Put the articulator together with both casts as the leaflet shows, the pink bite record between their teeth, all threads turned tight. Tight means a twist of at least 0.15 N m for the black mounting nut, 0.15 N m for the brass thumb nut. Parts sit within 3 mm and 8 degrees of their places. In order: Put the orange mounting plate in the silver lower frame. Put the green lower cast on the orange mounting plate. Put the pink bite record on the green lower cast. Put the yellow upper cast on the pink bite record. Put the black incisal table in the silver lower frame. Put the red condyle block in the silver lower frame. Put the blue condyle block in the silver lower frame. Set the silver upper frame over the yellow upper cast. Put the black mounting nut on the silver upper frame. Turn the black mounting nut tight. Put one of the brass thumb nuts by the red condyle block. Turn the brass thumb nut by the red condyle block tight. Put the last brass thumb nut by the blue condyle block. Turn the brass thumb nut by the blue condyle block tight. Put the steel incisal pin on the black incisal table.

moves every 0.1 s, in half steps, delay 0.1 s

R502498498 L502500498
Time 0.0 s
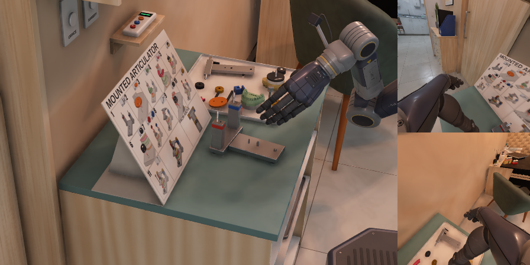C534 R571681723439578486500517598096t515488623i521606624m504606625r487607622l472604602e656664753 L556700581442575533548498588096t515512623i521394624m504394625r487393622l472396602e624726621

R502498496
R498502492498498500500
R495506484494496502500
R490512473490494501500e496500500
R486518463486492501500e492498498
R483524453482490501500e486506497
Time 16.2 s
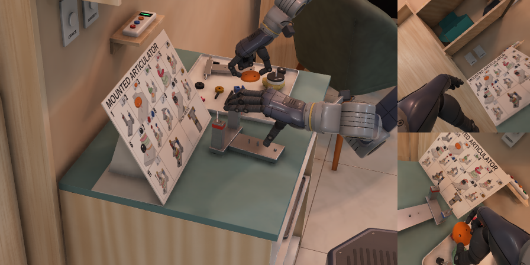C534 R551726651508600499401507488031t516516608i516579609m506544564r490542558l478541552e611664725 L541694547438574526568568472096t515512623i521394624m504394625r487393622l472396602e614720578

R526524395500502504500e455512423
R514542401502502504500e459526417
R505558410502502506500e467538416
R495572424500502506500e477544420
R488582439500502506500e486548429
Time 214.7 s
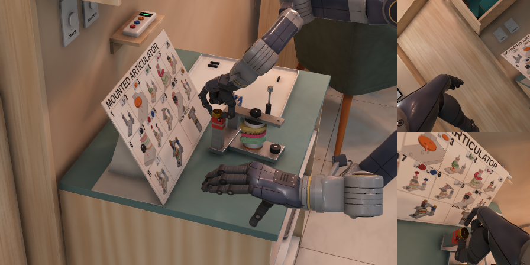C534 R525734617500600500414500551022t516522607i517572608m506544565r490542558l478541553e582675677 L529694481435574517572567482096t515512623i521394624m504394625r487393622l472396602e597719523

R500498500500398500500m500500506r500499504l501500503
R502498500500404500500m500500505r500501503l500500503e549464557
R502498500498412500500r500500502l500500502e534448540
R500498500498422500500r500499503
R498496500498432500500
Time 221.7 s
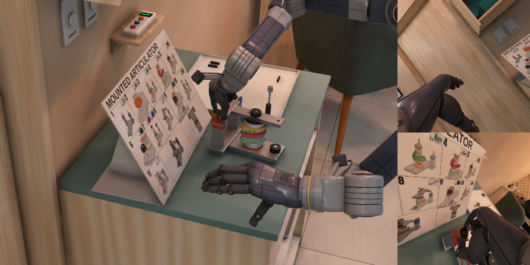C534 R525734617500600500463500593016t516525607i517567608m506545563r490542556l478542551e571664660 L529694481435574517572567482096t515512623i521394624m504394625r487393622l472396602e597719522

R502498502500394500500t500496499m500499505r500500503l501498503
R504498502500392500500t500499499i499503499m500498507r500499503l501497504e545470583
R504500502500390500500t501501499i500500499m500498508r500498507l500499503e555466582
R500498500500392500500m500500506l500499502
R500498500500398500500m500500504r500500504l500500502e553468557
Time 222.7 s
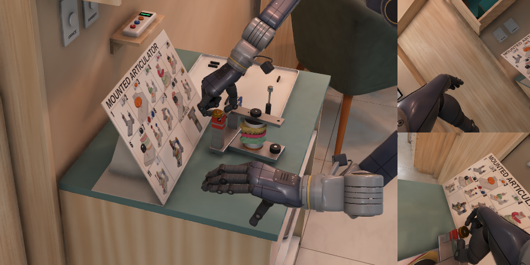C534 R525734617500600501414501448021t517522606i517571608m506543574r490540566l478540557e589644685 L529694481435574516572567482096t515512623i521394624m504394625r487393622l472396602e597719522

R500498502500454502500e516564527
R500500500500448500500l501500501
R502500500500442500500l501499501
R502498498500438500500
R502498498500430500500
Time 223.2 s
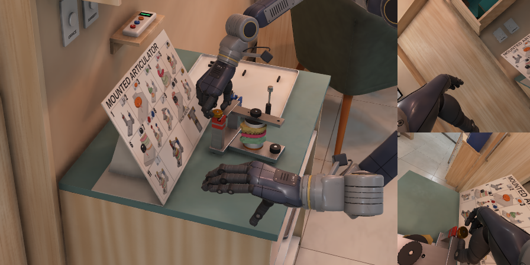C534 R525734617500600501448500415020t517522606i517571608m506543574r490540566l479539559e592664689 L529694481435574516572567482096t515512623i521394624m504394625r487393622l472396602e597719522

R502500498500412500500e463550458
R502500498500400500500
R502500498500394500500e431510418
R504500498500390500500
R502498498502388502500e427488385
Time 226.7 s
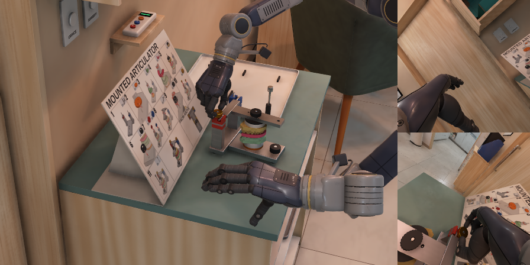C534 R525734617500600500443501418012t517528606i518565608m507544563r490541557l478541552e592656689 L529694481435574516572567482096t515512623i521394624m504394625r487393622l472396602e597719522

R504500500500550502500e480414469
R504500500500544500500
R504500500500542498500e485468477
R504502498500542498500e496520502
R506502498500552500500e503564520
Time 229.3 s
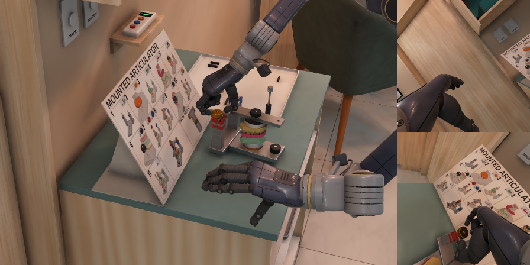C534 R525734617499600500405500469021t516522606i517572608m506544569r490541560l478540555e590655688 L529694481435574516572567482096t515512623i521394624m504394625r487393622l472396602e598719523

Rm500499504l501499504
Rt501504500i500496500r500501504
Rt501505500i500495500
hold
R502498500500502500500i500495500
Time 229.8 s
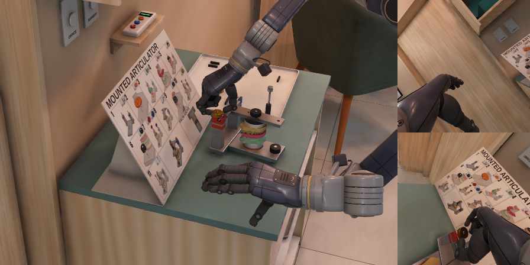C534 R525734617499600500405499469015t517526606i517568607m506543574r490540566l479539559e590655688 L529694481435574516572567482096t515512623i521394624m504394625r487393622l472396602e598719523

Rt500497500i501495500
R502500498500502500500t500500499i501497499
Rt501508497i502491496m500500498r500500498l500501498
R504500500500502500500t501517493i503485491m500500497r500500497l501500497
R504498500t502518493i503483491m500500497l501500497
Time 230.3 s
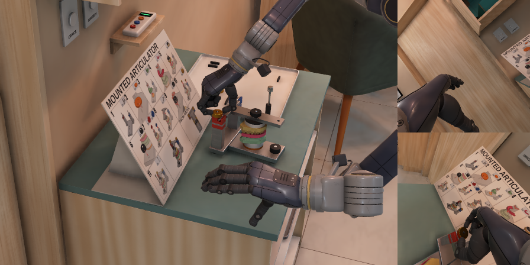C534 R525734617500600500404500471013t517526606i518565607m507543573r490540565l479539558e590655688 L529694481435574516572567482096t515512623i521394624m504394625r487393622l472396602e598719523

R502498500500502500500t501519492i503481490m500500497r500500497l501500497
R502498500500502500500t502520491m500500497r500500497
R502500498500502500500i503480489m500500497l500500498
R502500498500506500500m500500497r499500497l500500498
R502500500500528500500e487512487
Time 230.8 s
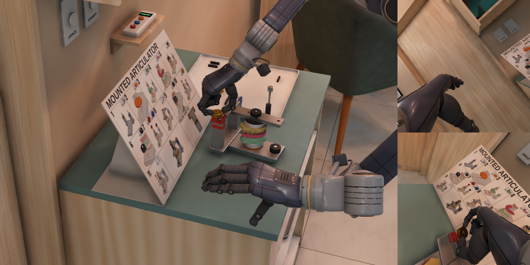C534 R525734617500600500404500473012t515527607i519565608m507544568r491540561l479539555e590655687 L529694481435574516572567482096t515512623i521394624m504394625r487393622l472396602e598719523

R502500502500552500500m500500497r500501497l500501498
R502500502500564500500e468522470
R502500502500566502500
R504500500500562502500t504520490m500501498r499501498l500501499e465520458
R504500500500554500500
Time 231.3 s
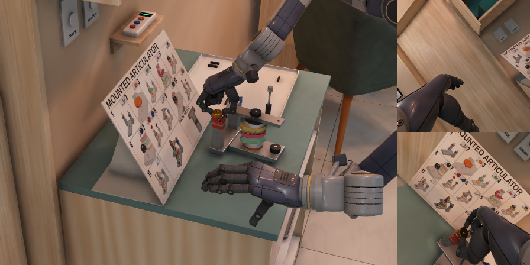C534 R525734617500600500402500522012t515527607i517565608m507544565r491541558l479540552e582661679 L529694481435574516572567482096t515512623i521394624m504394625r487393622l472396602e597719523

R502500500500534500500
hold
Rt506520490r500502499l500501499
hold
R504500502500504500500
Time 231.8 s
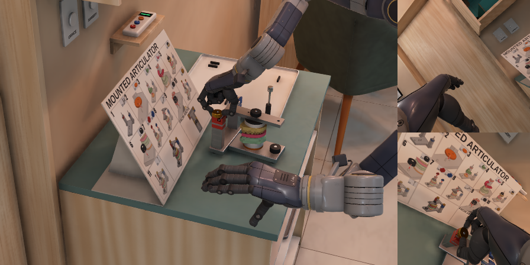C534 R525734617499600500409500541012t515527607i517565608m507545563r490543556l478542551e580662676 L529694481435574517572567482096t515512623i521394624m504394625r487393622l472396602e597719523

R504500502500518500500
R502500500500530500500e480506469
R502500500502524500500
hold
hold
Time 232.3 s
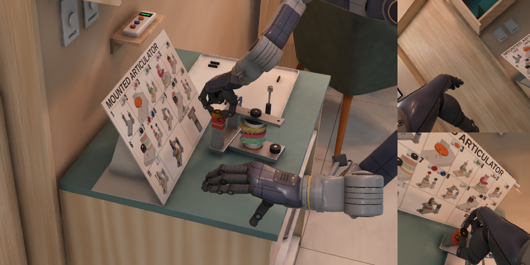C534 R525734617500600500416499555012t515527607i517565608m507545563r490543556l478542551e577663672 L529694481435574517572567482096t515512623i521394624m504394625r487393622l472396602e597719523

hold
R504500500498520500500
R504500500500534500500
R504500500500526500500
hold
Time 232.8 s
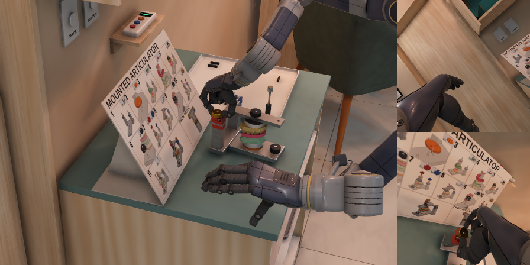C534 R525734617500600500425500566012t514528607i517565608m507545563r490543556l478542551e575665669 L529694481435574516572567482096t515512623i521394624m504394625r487393622l472396602e597719523

hold
R504500500500518500500
R504500500500534500500e486510471
R504500500500526500500
Rt509520489i504481489
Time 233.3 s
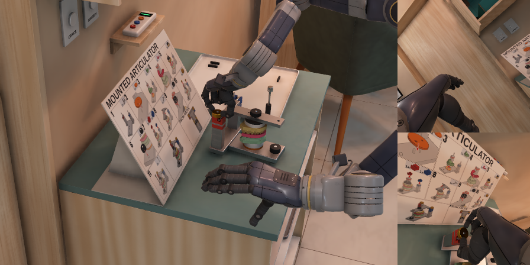C534 R525734617500600500436500577012t513528607i518565608m507545563r490543556l478542551e574666666 L529694481435574516572567482096t515512623i521394624m504394625r487393622l472396602e597719523

hold
hold
R504500500500520500500
R504502500500534500500
R504502500500526500500
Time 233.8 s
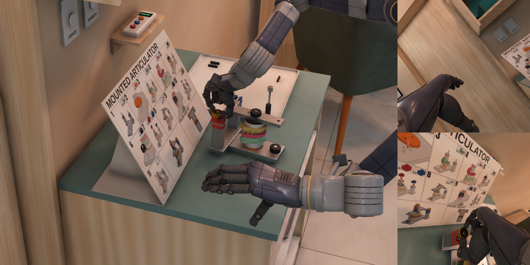C534 R525734617500600500444500583012t513528607i517565608m507545563r490543556l478542551e573667663 L529694481435574516572567482096t515512623i521394624m504394625r487393622l472396602e597719523

hold
hold
R504500500500504500500t508516493i503485493
Rt503505498i501495498
Rt499499500i499501500
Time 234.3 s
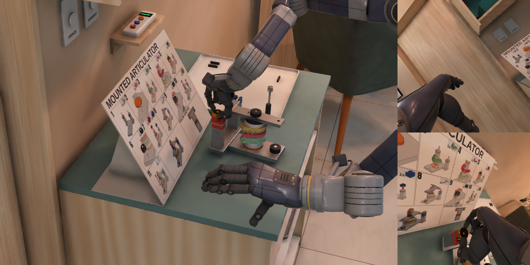C534 R526734617500600500451500587012t514528607i519565608m507545563r490543556l478542551e572668662 L529694481435574517572567482096t515512623i521394624m504394625r487393622l472396602e597719523

R502498500500500500500t499497500i498502500
R502480500500498500500t499496500i499504500e498486500
R502460508500494500500t499495500i499504500e503474514
R504454540500478500500t501494500i499508499m500499505r500498504l500498504e525464556
R505462576500460500500t502496500i499506500m500500506r500499503l500499503e550460593
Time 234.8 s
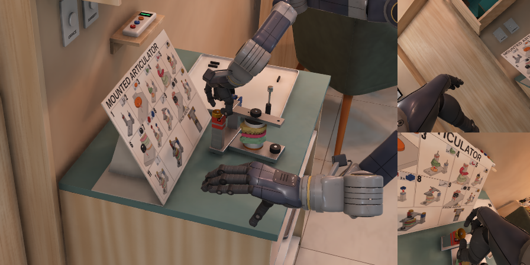C534 R526728618500600500447500585019t513523607i517569608m507545563r490543556l478542551e574663667 L529694481435574517572567482096t515512623i521394624m504394625r487393622l472396602e597719523

R504480602500450500500t503498500i499504500m500500507r500498507l501498506e577468615
R505496611500446500500m500500506r500499504e597480616
R507504613500446500500m500499505r500500504l500500503e612482607
R507512611500446500500t501500500r500500502l500500502e617488589
R505518609500446500500r500500502l500500502e612492569
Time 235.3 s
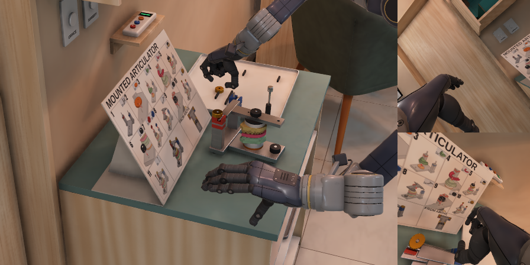C534 R527726646500600500414500551024t516520607i516574608m507543573r490541563l478540557e601657696 L529694481435574517572567482096t515512623i521394624m504394625r487393622l472396602e597719523

R506522607498446500500r500500502l501499502e607492553
R506528605498446500500r500500502e590492536
R506532601500448500500r500499501e567486522
R503530586500454502500r500499501e537488510
R501528574500462502500
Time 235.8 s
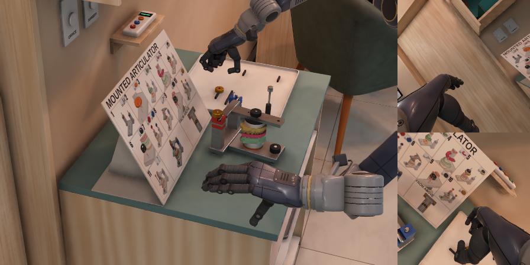C534 R528733674501600500400501504024t516520607i516574608m507543574r490541566l479539559e622653704 L529693481435574516572567482096t515512623i521394624m504394625r487393622l472396602e597719522

R502530566500466502500
R502536564500462502500e530592504
R504550562502458502500e523622491
R505556554502458502500e503624478
R506562538500462500500e484594473
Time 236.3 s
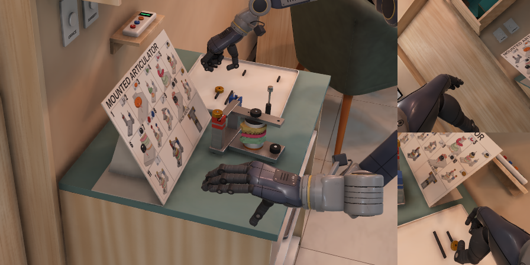C534 R528744692500600500405500469024t516520607i516574608m507543574r490540566l479539559e628678703 L529694481435574516572567482096t515512623i521394624m504394625r487393622l472396602e597719523

R505554522500468500500
R502528508502482500500
R502506500
hold
hold
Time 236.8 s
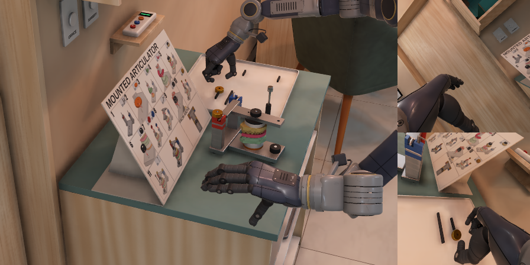C534 R529754697500600499412500452024t516520607i516574608m507543574r490540566l479539559e625685700 L529694481435574516572567482096t515512623i521394624m504394625r487393622l472396602e597719523

hold
hold
R500498498
hold
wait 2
Re498510496
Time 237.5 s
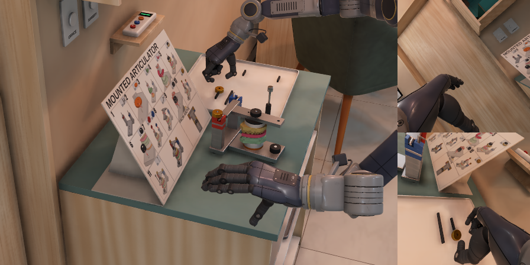C534 R529754697500600500412500452024t516520607i516574608m507543574r490540566l479539559e625685700 L529694481435574516572567482096t515512623i521394624m504394625r487393622l472396602e597719522

Re501524490
Re501532486
R502498498e499532484
Re497520490
hold
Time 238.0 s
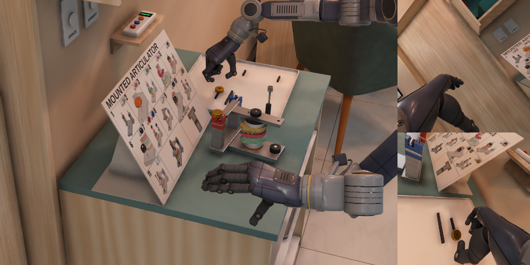C534 R529753697500600500412500452024t516520607i516574608m507543574r490540566l479539559e625692697 L529694481435574516572567482096t515512623i521394624m504394625r487393622l472396602e597719523

hold
hold
R500518498
R500536498
R502540498
R502534498
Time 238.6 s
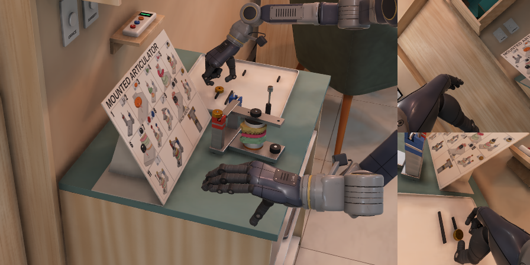C534 R528759697500600500412500452024t516520607i516574608m507543574r490540566l479539559e624695696 L529694481435574516572567482096t515512623i521394624m504394625r487393622l472396602e597719523

R502520498
hold
hold
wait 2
Rt501505500i501495500
hold
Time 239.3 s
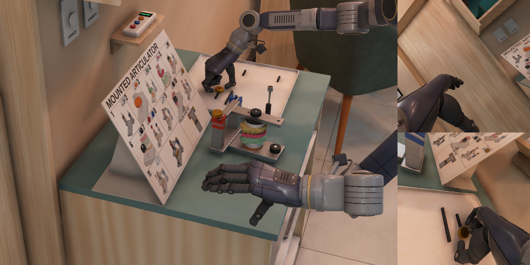C534 R528762696500600500412500452024t516520607i516574608m507543574r490540566l479539559e624696695 L529694481435574516572567482096t515512623i521394624m504394625r487393622l472396602e597719523

Ri501495500
Rt500502500i500495500
Ri500495500
Rt500501500i500495500
Rt501503500i501494500
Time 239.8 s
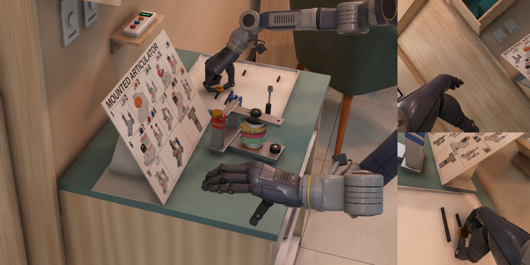C534 R528762696500600500412500452014t517525607i517566608m507543574r490540566l479539559e624696695 L529694481435574516572567482096t515512623i521394624m504394625r487393622l472396602e597719523

Rt500500499i500499499
Rt500502499i501497498r500500499
Rt500504498i501496497m500500497r500500497l500500498
Rt500506498i501494497l501500497
Rm500500497r500500497
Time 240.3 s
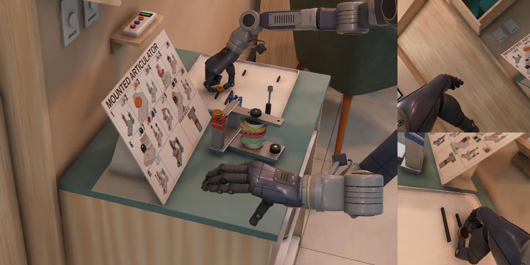C534 R528762697500600500412500452012t517527606i518565608m507543572r490540564l479539558e624696695 L529694481435574516572567482096t515512623i521394624m504394625r487393622l472396602e597719523

Rt500506498i501492497m500500497r500500497l501501497
Rm500500497r500500497
Rm500500497r500500497l500500498
R500494498500498500500m500500497r500500497l500500498
R500476498
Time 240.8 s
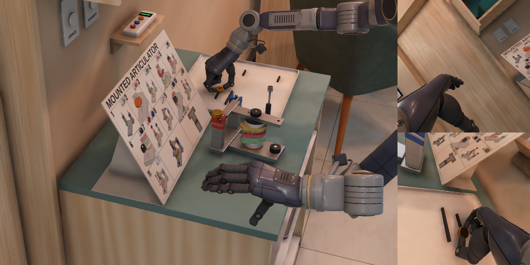C534 R529762696500600500412500452012t517527607i517565608m507543568r490540560l479539554e623696695 L529694481435574516572567482096t515512623i521394624m504394625r487393622l472396602e597719523

R502454498500494500500m500500497r500501497l500501498
R505428490500486500500e501466518
R505410478500480500500e499456522
R506406462500476500500m500501498r500501499l500501499e495456520
R509410448500476500500
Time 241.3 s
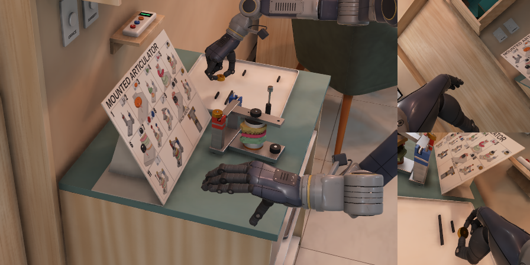C534 R529746693500600500419500442012t517527607i517565608m507543564r490541557l479540552e624687699 L529694481435574516572567482096t515512623i521394624m504394625r487393622l472396602e597719523

R512420433500476500500
R513434421498476500500m500501499r499501499l500501499
R513448411498474500500e488480503
R516458405500474500500e484480503
R518470401500476500500e480490499
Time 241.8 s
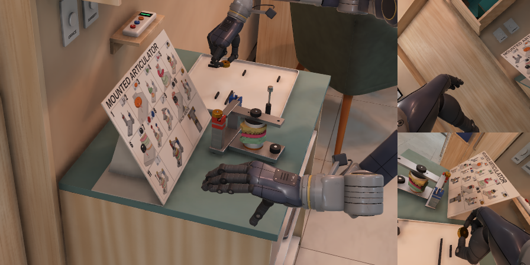C534 R532727673500600500435500424013t517527607i517565608m507545562r490542556l478542551e623681701 L529694481435574516572567482096t515512623i521394624m504394625r487393622l472396602e597719523

R516482399500476500500e474496494
R516492397500476500500e469502490
R516504401498476500500e467508486
R513516421498480500500e473512486
R509522446500486500500
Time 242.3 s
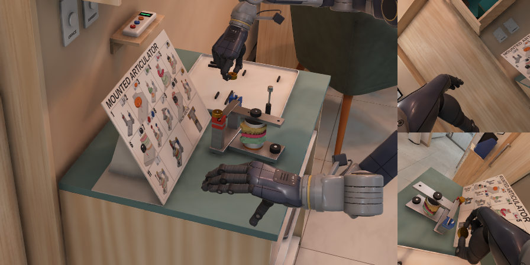C534 R536725646500600500453500412013t517527607i517565608m507545562r490542556l478542551e616682699 L529694481435574516572567482096t515512623i521394624m504394625r487393622l472396602e597719523

R508516472500492500500
hold
hold
R502498500
hold
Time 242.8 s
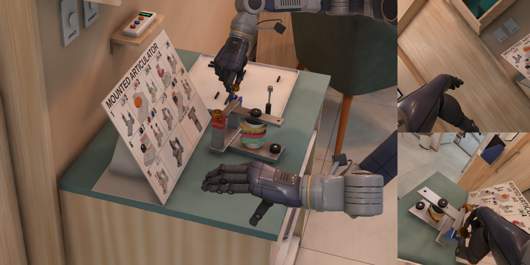C534 R537728641500600500458500409013t517527607i517565608m507545562r490542556l478542551e615683698 L529694481435574516572567482096t515512623i521394624m504394625r487393622l472396602e597719522

R502504500
R504508502
R504510502
R502508500
R500506498
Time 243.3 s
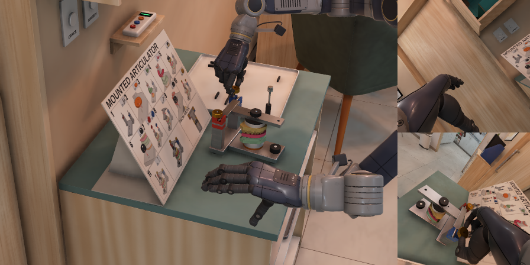C534 R537730642500600500458500409013t517527607i517565608m507545562r490542556l478542551e615685698 L529694481435574516572567482096t515512623i521394624m504394625r487393622l472396602e597719522

R500504498
R500502498
R500502498
R502504498
R502504500
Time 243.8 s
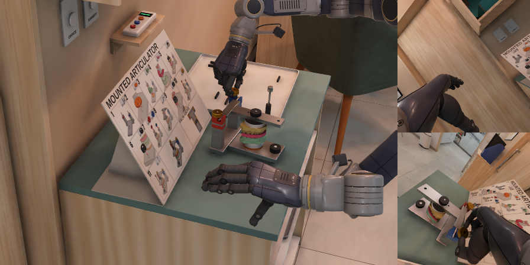C534 R536732641500600500458500409013t518527607i517565608m507545562r490542556l478542551e615685697 L529694481435574516572567482096t515512623i521394624m504394625r487393622l472396602e597719522

R502506500
R504506500
R504504500
hold
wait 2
Re499528486
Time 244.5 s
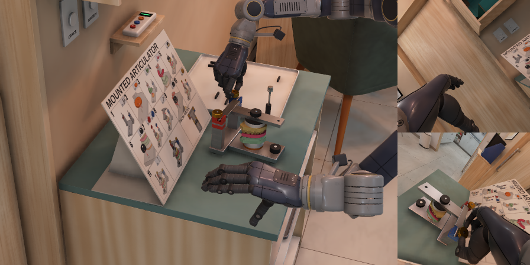C534 R536733641500600500458500409013t517527607i517565608m507545562r490542556l478542551e615686697 L529694481435574516572567482096t515512623i521394624m504394625r487393622l472396602e597719522

Re499548476
Re499546476
hold
hold
R502500500500538500500
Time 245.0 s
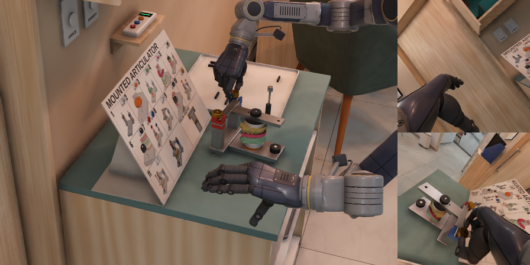C534 R536733641500600500458500409013t517527607i517565608m507545562r490542556l478542551e616694693 L529694481435574516572567482096t515512623i521394624m504394625r487393622l472396602e597719523

R502500500500576500500t500506497i502491496r500501500
R504502500500592500500
R504502500500594500500t500507497i502490496
R504502500500594500500
R504500500500594500500
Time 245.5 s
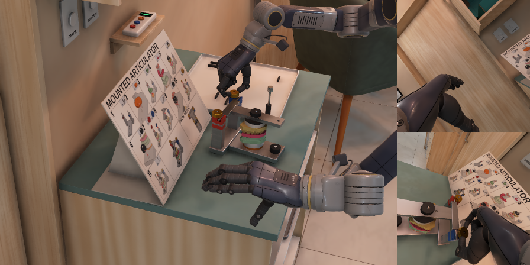C534 R537733642500600500409500459013t517528607i518565608m507545562r490543556l478542551e625701692 L529694481435574516572567482096t515512623i521394624m504394625r487393622l472396602e597719523

R504500498500594500500
R504500498500594500500
R502500498500592500500
R502500498500592500500e431516450
R502500498502594500500
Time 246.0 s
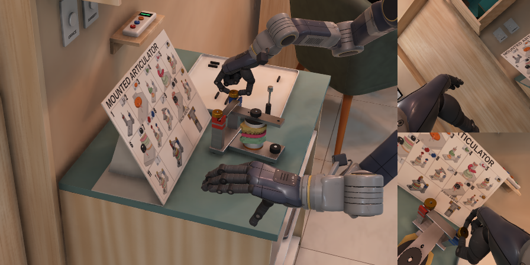C534 R537733642500600499410501543013t517527607i518565608m507545562r490543556l478542551e613709680 L529694481435574516572567482096t515512623i521394624m504394625r487393622l472396602e597719523

R502500498502588500500
R502500498500556500500
R502500498
hold
hold
